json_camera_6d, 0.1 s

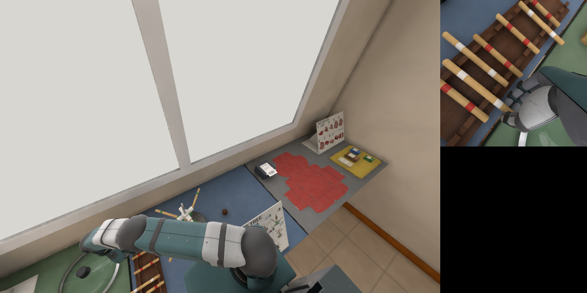R -504 540 785, -20 27 94, 45 88 -16, 7, tips 16 35 124, 24 58 125, 7 57 125. Base. Camera 966, 0 -74 -67
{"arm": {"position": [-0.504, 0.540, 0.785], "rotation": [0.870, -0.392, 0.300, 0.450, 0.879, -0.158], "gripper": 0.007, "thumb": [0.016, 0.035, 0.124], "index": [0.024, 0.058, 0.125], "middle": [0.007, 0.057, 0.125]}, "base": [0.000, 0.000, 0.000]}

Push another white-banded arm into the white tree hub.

{"arm": {"position": [-0.505, 0.535, 0.780], "rotation": [0.870, -0.392, 0.300, 0.450, 0.879, -0.159], "gripper": 0.000, "thumb": [0.017, 0.045, 0.121], "index": [0.023, 0.052, 0.124], "middle": [0.006, 0.052, 0.123]}, "base": [0.000, 0.000, 0.000]}
